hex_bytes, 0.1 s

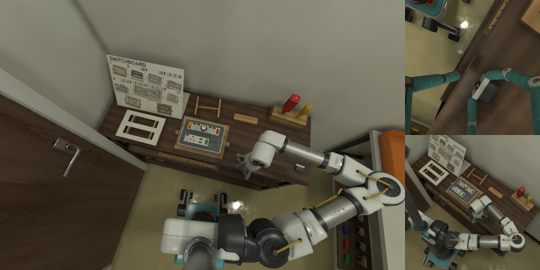R 226 931 178, 1 100 5, 22 -5 97, 49, tips 0 -31 199, 28 16 198, -27 15 199. Base. Camera 953, 0 93 36, 100 1 0

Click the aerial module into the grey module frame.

800800800800800800ABF800800800800800800800800800800800800
